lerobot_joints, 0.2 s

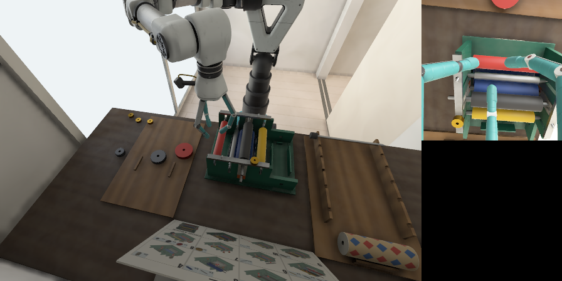R joints 103 37 -95 81 -83 91 69, 603 -142 188, 1 0 -100, -91 42 0, 42, tips 0 -27 199, 24 14 199, -23 14 199. Torso joints 311. Base. Camera 1005 -40 644, -61 -17 -77, -22 97 -4
{"j1.pos": 102.8, "j2.pos": 37.1, "j3.pos": -94.7, "j4.pos": 80.9, "j5.pos": -83.5, "j6.pos": 91.4, "j7.pos": 68.6, "grip.pos": 24, "thumb_x.pos": 0.0, "thumb_y.pos": -27.1, "thumb_z.pos": 199.3, "index_x.pos": 23.8, "index_y.pos": 13.6, "index_z.pos": 199.4, "middle_x.pos": -23.4, "middle_y.pos": 13.6, "middle_z.pos": 199.3, "t1.pos": 311.1, "forward.pos": 0.0, "left.pos": 0.0, "turn_left.pos": 0.0}

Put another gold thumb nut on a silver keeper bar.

{"j1.pos": 102.9, "j2.pos": 48.3, "j3.pos": -93.9, "j4.pos": 88.9, "j5.pos": -84.4, "j6.pos": 93.0, "j7.pos": 45.0, "grip.pos": 24, "thumb_x.pos": 0.0, "thumb_y.pos": -27.1, "thumb_z.pos": 199.3, "index_x.pos": 23.7, "index_y.pos": 14.1, "index_z.pos": 199.4, "middle_x.pos": -23.5, "middle_y.pos": 13.7, "middle_z.pos": 199.2, "t1.pos": 311.1, "forward.pos": 0.0, "left.pos": 0.1, "turn_left.pos": 0.0}
